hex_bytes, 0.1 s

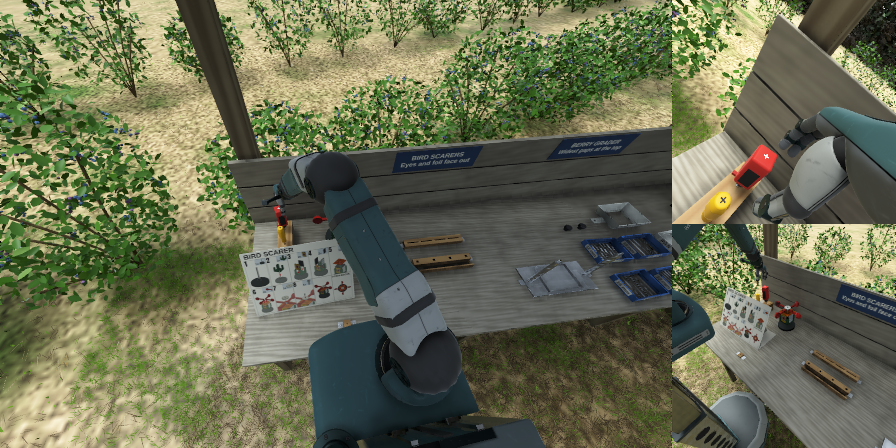R -226 746 656, -14 99 -3, -36 -2 93, 64, tips 15 7 124, 21 86 126, 4 86 125. Base. Camera 1051, 0 80 60, 100 0 0

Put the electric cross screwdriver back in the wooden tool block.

done
